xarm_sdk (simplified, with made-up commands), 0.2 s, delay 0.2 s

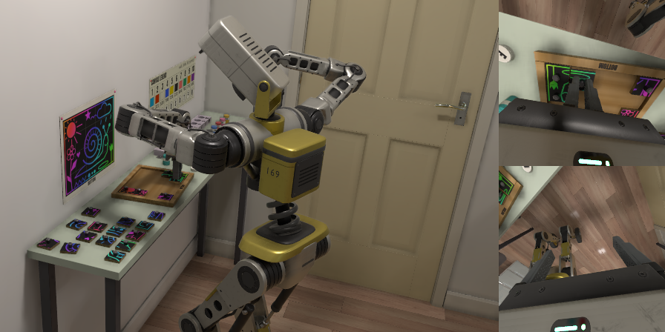R 269 -300 257, 0 0 -100, 0 -100 0, 110. L 428 -27 40, 0 0 -100, -43 90 0, 11. Base. Camera -942 1292 904, 57 -72 -39, -76 -65 9
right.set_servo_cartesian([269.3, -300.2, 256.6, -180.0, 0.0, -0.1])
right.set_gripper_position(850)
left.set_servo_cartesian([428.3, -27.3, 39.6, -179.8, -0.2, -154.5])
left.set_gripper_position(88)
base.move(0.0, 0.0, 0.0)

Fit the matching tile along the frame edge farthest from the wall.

left.set_servo_cartesian([428.1, -31.3, 32.9, -179.8, -0.1, -154.5])
left.set_gripper_position(204)
